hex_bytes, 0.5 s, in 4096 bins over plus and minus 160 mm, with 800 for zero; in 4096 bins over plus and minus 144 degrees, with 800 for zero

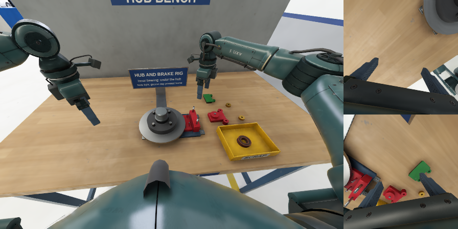R 155 324 474, 7 100 -4, 51 0 86, 93. L -277 271 277, 0 100 -1, 65 -1 -76, 110. Base. Head -5 46. Camera 413, 0 72 69, 100 0 0

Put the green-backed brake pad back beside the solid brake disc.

6E1AC6A297ED83962A2797F67F880080080080000D800800800800800
